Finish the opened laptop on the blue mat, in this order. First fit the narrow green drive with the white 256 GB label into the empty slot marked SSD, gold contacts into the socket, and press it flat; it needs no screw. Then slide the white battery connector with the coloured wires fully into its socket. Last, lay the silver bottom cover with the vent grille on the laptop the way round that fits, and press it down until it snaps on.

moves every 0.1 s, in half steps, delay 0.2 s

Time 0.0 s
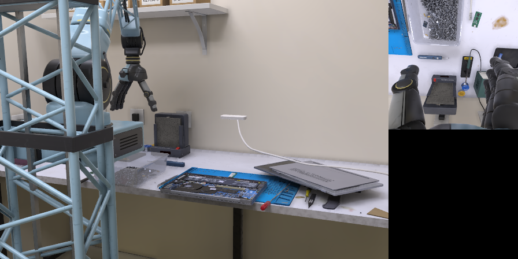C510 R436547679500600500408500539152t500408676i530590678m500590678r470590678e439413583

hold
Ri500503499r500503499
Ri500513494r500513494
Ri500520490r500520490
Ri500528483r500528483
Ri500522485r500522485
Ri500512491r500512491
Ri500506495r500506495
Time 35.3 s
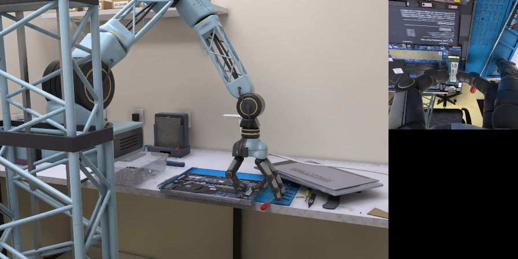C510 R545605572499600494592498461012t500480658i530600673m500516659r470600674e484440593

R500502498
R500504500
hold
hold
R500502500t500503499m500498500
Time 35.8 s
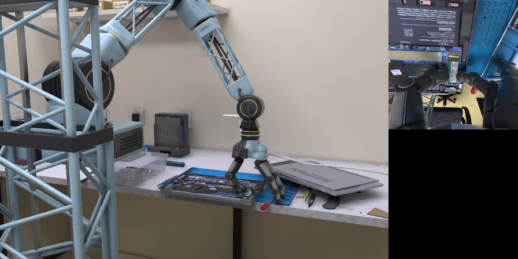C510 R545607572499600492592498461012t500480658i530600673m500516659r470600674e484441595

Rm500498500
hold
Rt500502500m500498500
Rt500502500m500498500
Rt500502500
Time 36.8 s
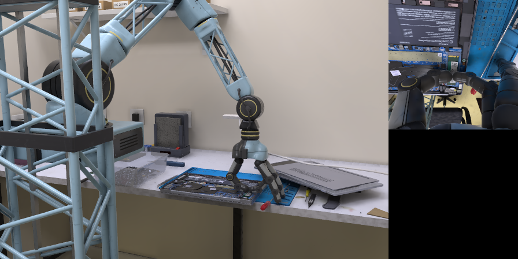C510 R545607572499600492592497461000t500486657i530601673m500508658r470600674e484441595

R500504500m500499500
Ri500504498r500505498
Ri500506497m500499500r500507496
R500500500500500500500t500502499i500504498m500497499r500504498
Ri500501500r500499500
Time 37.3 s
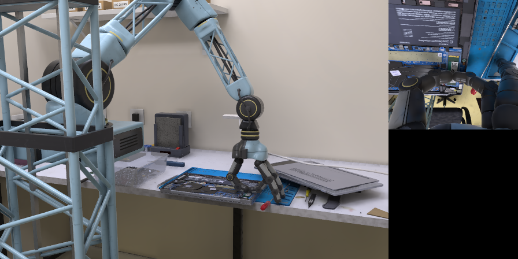C510 R545607572499600492592497461000t500487657i530601673m500508658r470601673e484441595

Ri500497502r500497502
Ri500496502r500496502
Ri500497501
Rt500502500i500497501m500499500r500498501
Rt500501500i500502499r500503499
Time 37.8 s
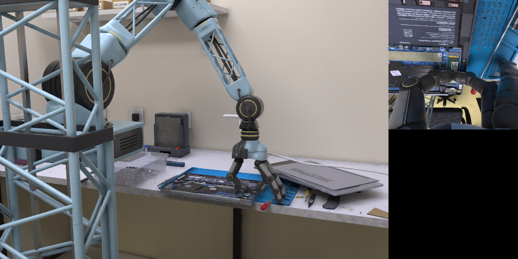C510 R545607572500600492592497461000t500487657i530603672m500507658r470603672e484441595

Ri500505498r500506497
Rt500501500i500506497r500506496
Ri500504497r500505497
Ri500503498
R500502500r500503498
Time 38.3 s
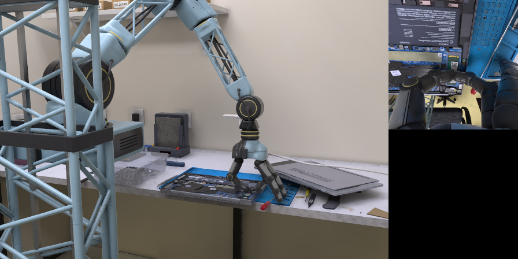C510 R545607572499600492592497461000t500488657i530607670m500508659r470606671e484441595

R500504500i500502499
R500508500
R500510500
R500512500t500502500i500497501m500497499r500498502
R500514500i500496502r500495504
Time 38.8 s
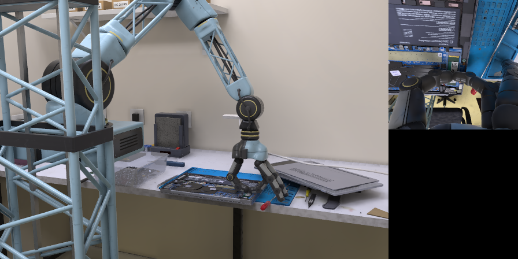C510 R545607572499600492592497461000t500488656i530610668m500508659r470610668e484441595

R500516500i500494503r500493504
Ri500494503r500496502
Ri500495503r500497501
Ri500495503r500497502
hold
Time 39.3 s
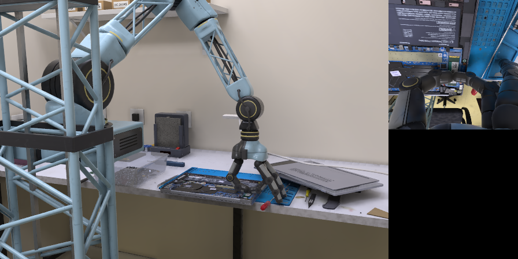C510 R545607572499600492592498461000t500488655i530605671m500508658r470604672e485441594

hold
hold
hold
hold
hold
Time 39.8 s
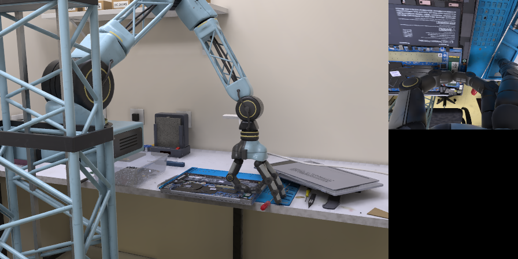C510 R545607572500600492592497461000t500488655i530604672m500508658r470601674e484441594

hold
R502514500
R502504500
R500494500
R500492500504500499500
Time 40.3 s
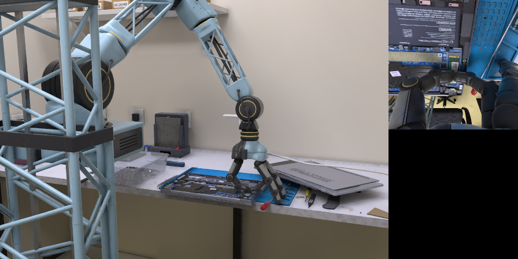C510 R545607572500600492592497461000t500488655i530604672m500508658r470601674e484441594

R498494500508502498500
R500496498508500498500
R500498500504500499500
Rm500496498
hold
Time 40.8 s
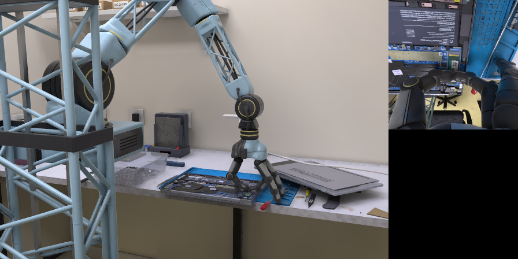C510 R545606572501600496592498460000t500488657i530600673m500508659r470601674e486438590

R500500500
Rt500501500i500502499m500499500r500501499
Ri500505497r500505497
Ri500507496r500507496
Ri500507496m500498499r500507496
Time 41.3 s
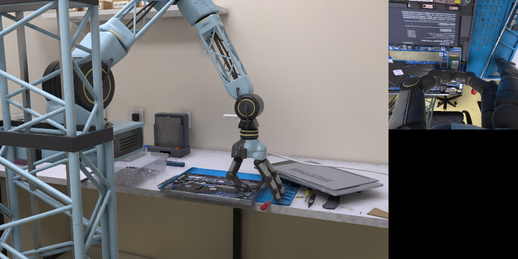C510 R545606572501600497592498460000t500488657i530601673m500508659r470601674e486438590

hold
R500498500504500499500t500498500i500506496m500502500r500506496
R500496500506502499500t500492500i500512492m500509500r500512491
Rt500488501i500515489m500514501r500515489
R498500500t500489500i500512491m500512500r500512490
